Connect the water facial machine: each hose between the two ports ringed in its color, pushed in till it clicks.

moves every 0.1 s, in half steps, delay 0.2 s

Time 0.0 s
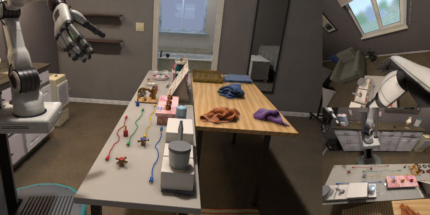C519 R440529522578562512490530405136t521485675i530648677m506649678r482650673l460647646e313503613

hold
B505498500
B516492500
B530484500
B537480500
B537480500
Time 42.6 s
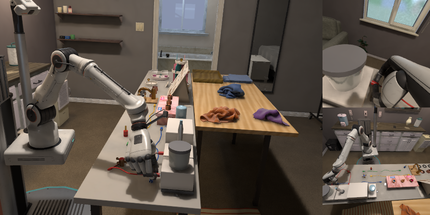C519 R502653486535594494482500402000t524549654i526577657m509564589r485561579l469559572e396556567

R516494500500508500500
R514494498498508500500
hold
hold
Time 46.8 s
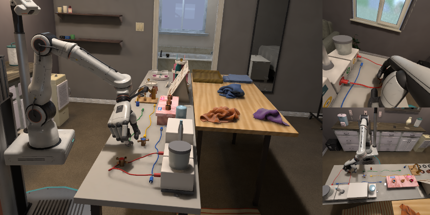C519 R474641539535593488471499404024t524534655i524598656m509562605r486557594l470556584e362541589

R461506597
R461508597504502502500
R461510597504502502500
R461514597
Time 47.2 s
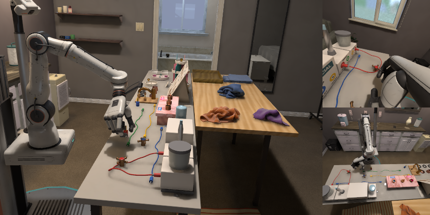C519 R466642561535593487469499405024t524534655i524598656m509562605r486557594l470556584e356540591

R461514597504502502500
R461514597
R464512591502502502500
R468512584
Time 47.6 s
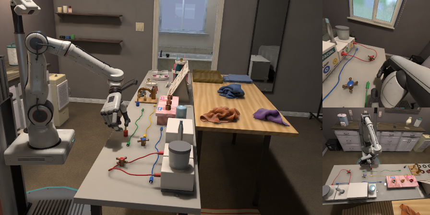C519 R457645584535593487467499406024t524534655i524598656m509562605r486557594l470556584e355540591

R476510565
R483506542504500502500
R490502521
hold
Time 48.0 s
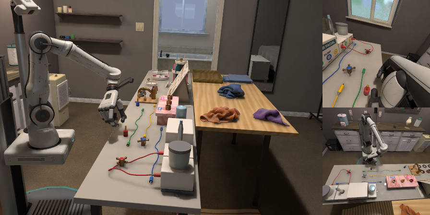C519 R451647597535593486466499406024t524534655i524598656m509562605r486557594l470556584e357540594

R500500500502500502500
hold
R502500498
R513506492
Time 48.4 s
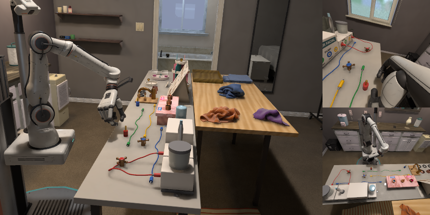C519 R451647599534593488466500406024t524534655i524598656m509562606r486557594l470556584e357540594

R525514487
R532522484
R534526484
R525528489
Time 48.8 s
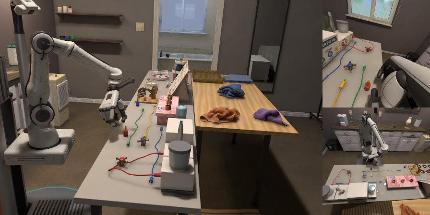C519 R454649598533593488466500406024t524534655i524598656m509562605r486557594l470556584e361541595

R511528495
R502526498
R498526498
R498524500
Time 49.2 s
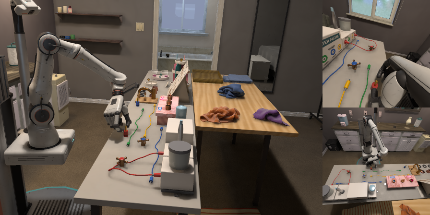C519 R459655596533593488466500406024t524534655i524598656m509562606r486557594l470556584e367542598

R500520500
hold
R498502498
hold
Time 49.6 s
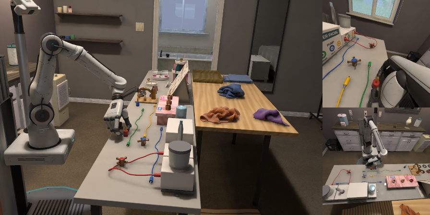C519 R459661596534593488466500406024t524534655i524598656m509562606r486557594l470556584e369542599

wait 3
R500500498
R500500496
hold
R500498498
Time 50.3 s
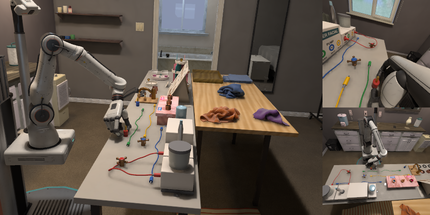C519 R459661596534593488466500406024t524534655i524598656m509562605r486557594l470556584e369542599

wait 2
Rt501508500i501495500
hold
Ri501495500
Rt500502500i500495500
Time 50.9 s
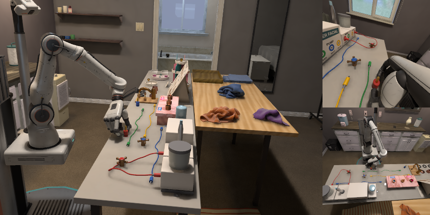C519 R459661595534593488466500406020t524538655i524596656m509562605r486557594l470556584e369542599

Ri500495500
Ri500495500
Rt500502500i501495500
Rt500503500i501495500
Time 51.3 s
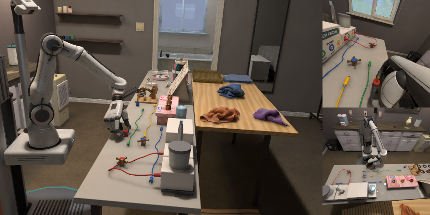C519 R459661595534593488466500406012t525542655i525590657m509562605r486557594l470556584e369542599

Rt500504500i501495500
Rt500499500i500499500
Rt500503498i500497498m500500498r500500499l500500499
Rt501506497i501494497m500499495r500500496l500500496
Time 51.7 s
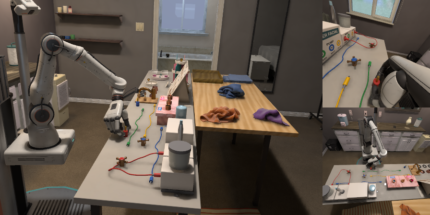C519 R459661595534593488466500406009t525544655i525586657m509562605r486557594l470556584e369542599

Rt501509496i501492496l501501496
Rm500500495r500500496l501501496
R500490500t500509497i501491496m500500495r500500496l501501496
R500474500r500501496
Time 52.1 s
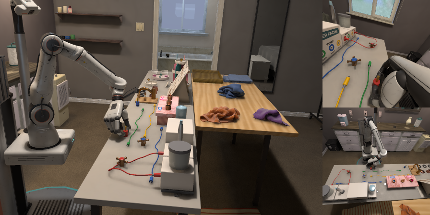C519 R459661595534593488466500406007t525545654i525585656m509561601r486557590l470556581e369542599

R490462499m500500496r500501496l501501497
R471458497t501509497m500500496r500501496l500501497
R457474497
R451502498m500500496r500501496l500501497
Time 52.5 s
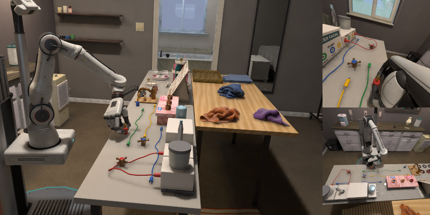C519 R456654596534593488466500406007t524545654i525585656m509561595r486558585l470558576e363541596

R462524499
R480534498m500501497r499501497l500501498
R496532498
R500522498m500502498r499502498
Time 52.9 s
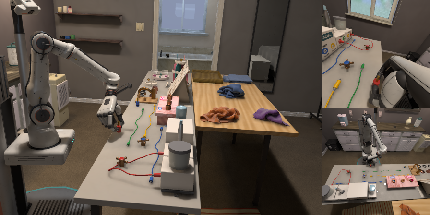C519 R449657595534593488466500406007t524545654i525585656m509562591r486559581l469559573e360540595

R500512498t501504498i501496498m500501500r500501500
Rt500499500i500499500m500499501r501500501
Ri500501500
Rt500499500i500502500
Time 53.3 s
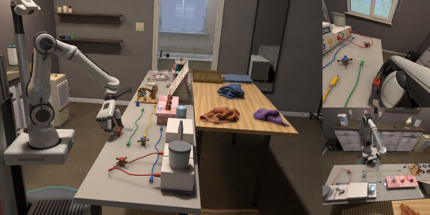C519 R449661595534593488466500406008t525545654i525585656m509563589r486560580l469559573e362541596

Rt500498500i500502500
Rt500497500i500503500
Rt499491501i498510500m500500506r500498504l501498505
Ri498511499m500500509r500496505l500498505
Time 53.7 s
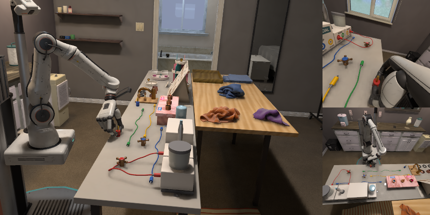C519 R449660595534593488466500406011t524542654i525587657m509562591r487559581l469559573e362541596

Rt500495500m500500509r499498508l501496506
Ri500503500m499500508l501498506
Rm499500506r500500504l501499506
Rr500500503
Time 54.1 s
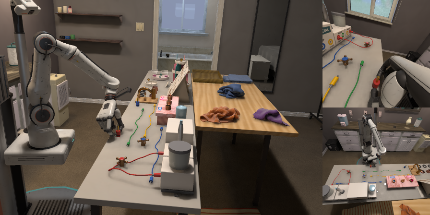C519 R449660595534593488466500406024t524535655i524598656m509561600r486556587l469556579e362541596

R498490500m500501502r500500503
R498474500l500500501
R500456498r500501502l500500501
R500446498r500501502
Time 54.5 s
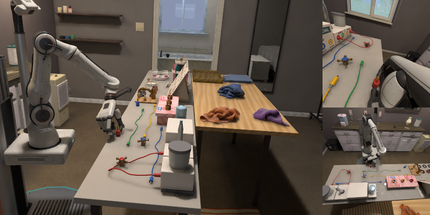C519 R449659595534593488466500406024t524535655i524598656m508562605r486556592l470556584e360541595

R500444498
R500456498
R500472498
R500486500
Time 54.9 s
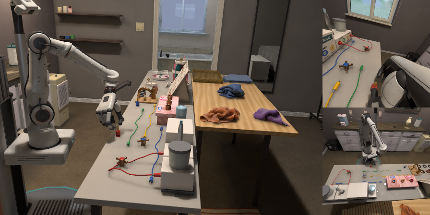C519 R449647595534593488466500406024t524535655i524598656m509562605r486557594l470556585e354540592

hold
hold
hold
R508500499500508500500t500506500i500495500
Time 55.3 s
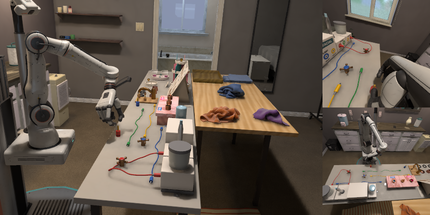C519 R449645595534593488466500406024t524535655i524598656m509562605r486557594l470556585e354540591

R516502502500516500500
R529502505500524500500i500495500
R535502506500530500500t500499500i500499500
R541502507500536500500t500502499i501495498m500500498r500500498l501500498
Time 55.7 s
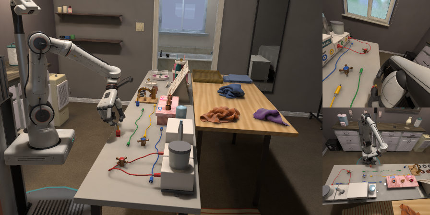C519 R451646596533593485459500409017t524539655i524595657m509562605r486557594l470556585e361541595

R541502507500538500500t500501500i500499500m500500501r499500500l501500500
R543504507502536500500t500502499i501496499m500500499r500500499l500500499
R543504507502536500500t500500501i500501501m500500502r500500501l500500501
R543504507500536498500
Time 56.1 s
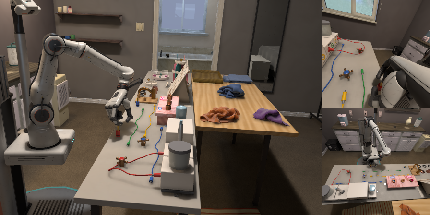C519 R461646597526593476433500426015t524541654i525592656m509562605r486557593l470556584e378545602

R543506507500536498500
R543506505500536498500
R543508505502536500500
R543508505502536500500
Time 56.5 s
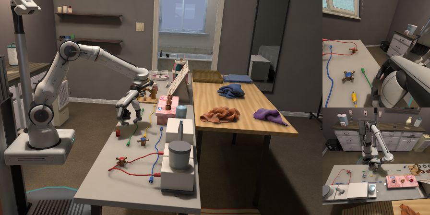C519 R469647599519593470417499445015t524541655i525593657m509562606r486557594l470556584e394553606

R543510505500536498500
R543510505500536498500
R543510503502536498500
R541510503502534498500
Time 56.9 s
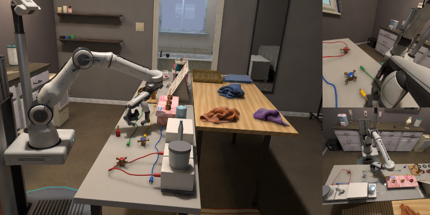C519 R479650600508593465403499474015t524541655i525593657m509562606r486557594l470556585e409564608

R537510504500532498500
R529506503500524498500
R520502500500514498500
R510500499502506498500
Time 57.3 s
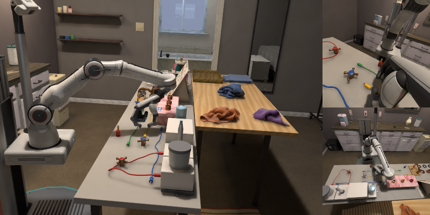C519 R486652601501593464400499496015t524541655i525593657m509562606r486557594l470556585e421577607

hold
hold
hold
hold
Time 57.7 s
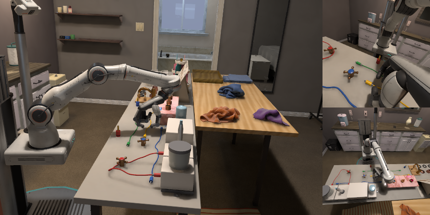C519 R488653602500593465400500501015t524541655i525593657m509562606r486557594l470556585e422579606

R493506491500506500500
R487518479500512500500
R485528472500516500500
R482534470500516500500
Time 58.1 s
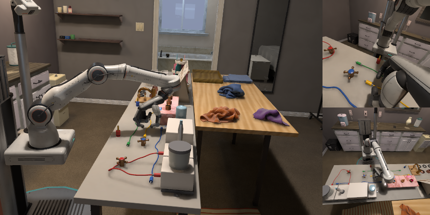C519 R488654600499593464400500504015t524541655i525593657m509562606r486557594l470556585e422578605

R487534479500512500500
R495532491
R498524498
R498514498
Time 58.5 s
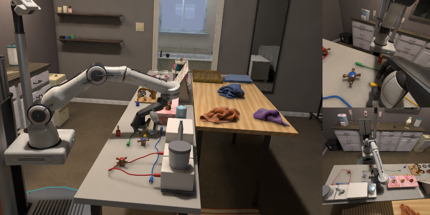C519 R485661595495593464401500514015t524541655i525593657m509562606r486557594l470556585e423579602

R498504498
hold
hold
Rt500505500i500495500
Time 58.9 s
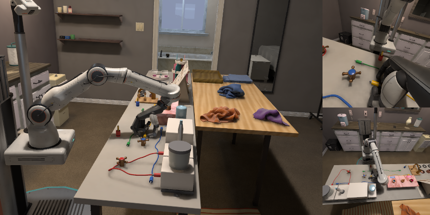C519 R485664595495593464401500514015t524541655i525593656m509562606r486557594l470556585e423579602

hold
hold
R498502498i501495500
hold
Rt499501500i500496500
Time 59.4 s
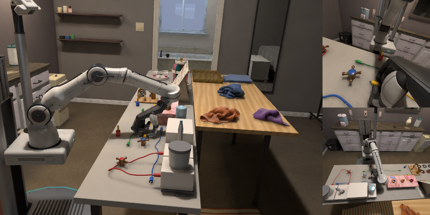C519 R485664595495593464401500514008t525545654i525588656m509562606r486557594l470556585e423579602

Rt500502500i500496500
Rt500503500i500496500
Rt499503501i500496501
Rt499504501i500496501
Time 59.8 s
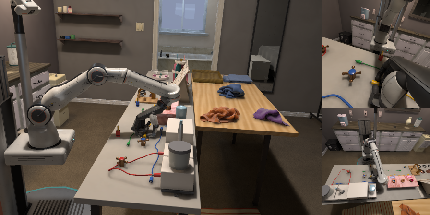C519 R485664595495593464401500514004t525547654i526583656m509562606r486557594l470556585e423579602

Rt500499500i499500500
Rt500504498i501495497m500500498r500500498l500500498
Rt501510495i502489494m500499495r500500496l501500496
Rt502515493i503486492r500500496
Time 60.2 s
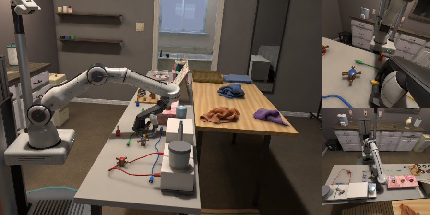C519 R485664595495593464401500514001t525549654i526581657m509562606r486557594l470556584e423579602

R498490500m500500495r500500496l501501496
R498472498t502516494i503486493m500500495r500500496l501501496
R498450496500496500500t501511496i502490495r500500496
R499434488500490500500t500506498i500494498m500500496r500501496l500501497
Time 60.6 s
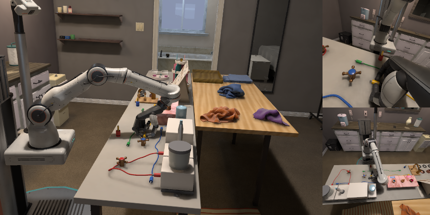C519 R485663595495593464401500514000t525550653i527579655m509561600r486557589l470556580e423578602

R500434480500482500500t500507497i500492496m500500496r500501496l500501497
R498450470500472500500t501509496i501491495m500500496r499501496l500501497
R498464464498466500500t501511495i502489494m500500496r499501496l500501497
R500472462498464500500t502513494i503488493m500501497
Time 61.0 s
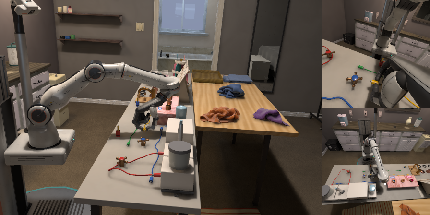C519 R485650592499594465400500504000t524550654i526580656m509561594r486558584l470558576e418572602

R500478462498464500500t502514494i503486493r500502498l500501498
R499480460498464500500t502515493i503486492m500502498
R500480462498464500500t502516493i502485492m500502498r500502499l500501499
R500482462498462500500r499502499
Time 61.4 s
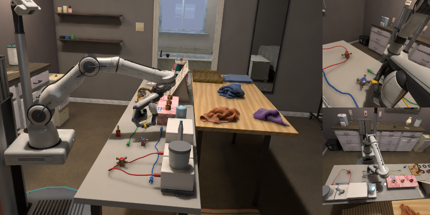C519 R486645584509594466403501476000t525551654i527579656m509562591r486559580l469559573e411564601

R499486460498462500500
R499490460500464500500
R501494460500464500500
R501498460498464500500
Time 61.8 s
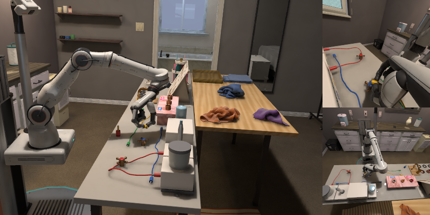C519 R487642576518594469413500450000t525551654i528580656m509564589r485561580l469560572e402557599

R499502460498464500500
R499504460500464500500
R501506460500464500500
R501512460500462500500
